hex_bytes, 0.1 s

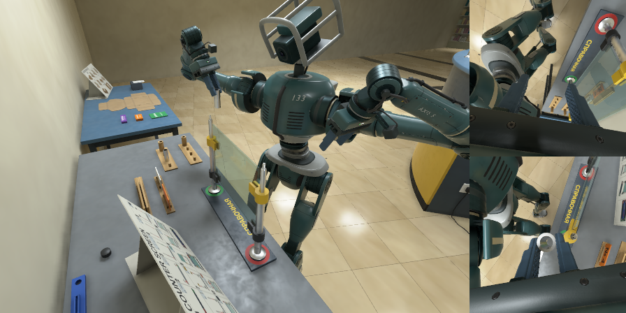R -73 260 903, 41 88 -25, -54 1 -84, 24. L 277 317 592, -19 90 38, -89 1 -46, 56. Base. Camera 721, 0 52 85, 100 0 0

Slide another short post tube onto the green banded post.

7EB8C081A800800800FF38008008008008008007D4800800800
